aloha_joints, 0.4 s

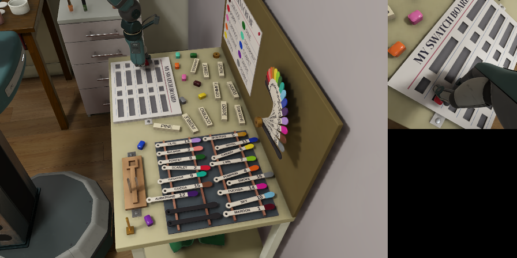R joints -33 50 99 31 128, 494 306 825, 4 60 -80, -6 -80 -60, 0, tips 48 51 117, 20 43 118, 5 40 64. Torso joints 675. Base. Camera 556 -781 1633, 9 66 -75, 99 -12 2
[-0.581, 0.881, 1.726, 0.537, 2.228, 0.00, 0.048, 0.051, 0.117, 0.020, 0.043, 0.118, 0.005, 0.040, 0.064, 0.675, 0.000, 0.000, 0.000]

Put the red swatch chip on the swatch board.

[-0.581, 0.897, 1.718, 0.529, 2.228, 0.00, 0.043, 0.051, 0.118, 0.020, 0.044, 0.120, 0.005, 0.040, 0.064, 0.675, 0.000, 0.000, 0.000]
